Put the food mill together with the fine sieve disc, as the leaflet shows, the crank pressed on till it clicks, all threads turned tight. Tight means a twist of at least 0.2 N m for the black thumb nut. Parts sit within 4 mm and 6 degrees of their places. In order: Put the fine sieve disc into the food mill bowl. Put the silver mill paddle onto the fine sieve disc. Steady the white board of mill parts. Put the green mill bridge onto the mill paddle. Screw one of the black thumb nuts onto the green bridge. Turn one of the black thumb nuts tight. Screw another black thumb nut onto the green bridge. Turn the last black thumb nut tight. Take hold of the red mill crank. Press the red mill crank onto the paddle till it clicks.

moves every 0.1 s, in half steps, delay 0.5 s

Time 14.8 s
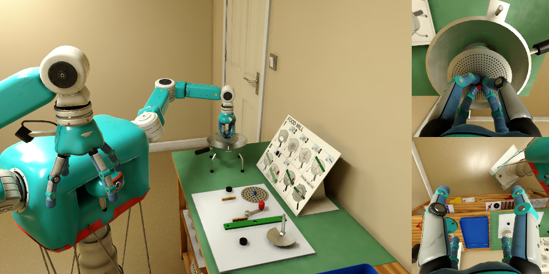C525 R447584377500600501558500582126t500427623i572500623m500572623r428500623e384565368 L527666612499600500450500413006t500507623i510500623m500488623r491500622e454609610

L500498500i477498485m501526482r522498485
L500510500499500498500i477498485m501526482r522498485
L500524500501500497500i477498485m501526482r522498485
L500544500i477498485m501526482r522498485e505486497
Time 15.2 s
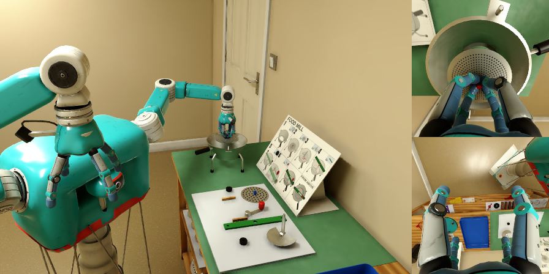C525 R447584377500600501558500582126t500427623i572500623m500572623r428500623e384565368 L527667612500600500450500413006t500507623i510500623m500488623r491500622e454609610

L499562498502500496500i477498485m501526482r522498485e512472493
L497566499i477498485m501526482r522498485e518472492
L498558501i477498485m501526482r522498485e527476491
L500542500i477498485m501526482r522498485e525482492
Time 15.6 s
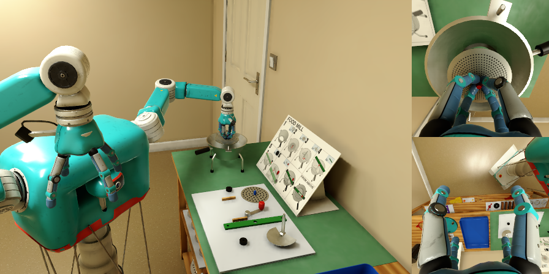C525 R447584377500600501558500582126t500427623i572500623m500572623r428500623e384565368 L527669612500600500450500413006t500507623i510500623m500488623r491500622e454609610

L498526501i477498485m501526482r522498485e518490494
L498514501i477498485m501526482r522498485
L498506501i477498485m501526482r522498485
L500502500i477498485m501526482r522498485
